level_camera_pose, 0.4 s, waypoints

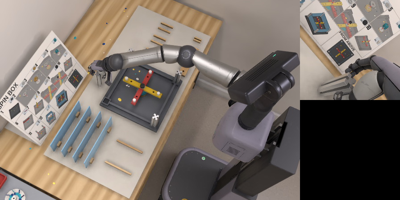R -149 1506 802, 0 100 0, -91 0 41, 40, tips 12 12 105, 19 65 105, 6 66 105, -9 34 55. Base. Camera 1608, 6 91 41, 100 -6 0
R463876451500600500409500541040t500500500i500500500m500500500r500500500 B500500500

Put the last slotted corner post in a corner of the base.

R463877451500600500409500541031t500505500i500495500m500495500
